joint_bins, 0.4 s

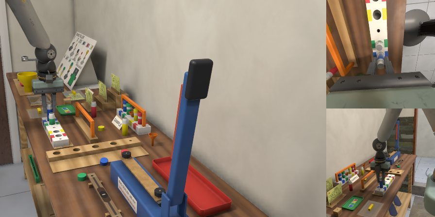R joints 2 23 14 132 -13 26 -68, 400 64 76, 0 0 -100, -100 0 0, 21. Torso joints 483. Base. Camera 191 -1245 537, 45 83 -33, 88 -47 5

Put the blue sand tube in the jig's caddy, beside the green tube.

123 139 122 128 122 116 134 39 128 128 128 128
